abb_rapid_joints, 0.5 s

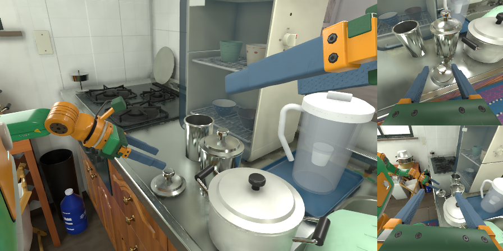R joints 57 66 -20 100 -48 82 -34, 357 -134 1210, 17 90 -40, 97 -23 -10, 80. L joints -20 45 -7 136 -163 50 27, 393 181 946, 79 -21 -58, -25 -97 0, 58. Torso joints 850. Camera 159 -257 1265, 55 72 -42, 80 -59 2
T_ROB_R: MoveAbsJ [56.7,66.2,-20.3,100.0,-48.2,82.5,-33.9], vmax, fine, tool0;
T_ROB_R: g_MoveTo 80.0;
T_ROB_L: MoveAbsJ [-19.7,44.7,-7.1,136.2,-163.3,50.3,26.9], vmax, fine, tool0;
T_ROB_L: g_MoveTo 58.3;
Set_torso [849.5];

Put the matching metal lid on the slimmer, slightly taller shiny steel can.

T_ROB_R: MoveAbsJ [56.7,66.3,-20.2,100.2,-48.1,82.5,-33.8], vmax, fine, tool0;
T_ROB_L: MoveAbsJ [-12.7,32.2,-11.4,120.8,-163.9,44.8,14.6], vmax, fine, tool0;
